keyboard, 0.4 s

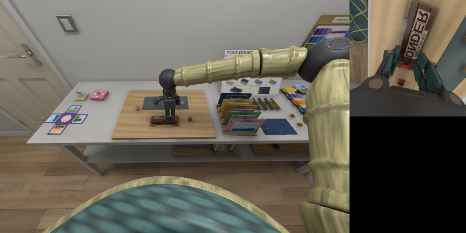R -24 533 486, 0 100 0, -2 0 100, 44. Camera 602, 0 74 67, 100 0 0

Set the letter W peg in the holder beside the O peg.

> a3 r8 w1 e1
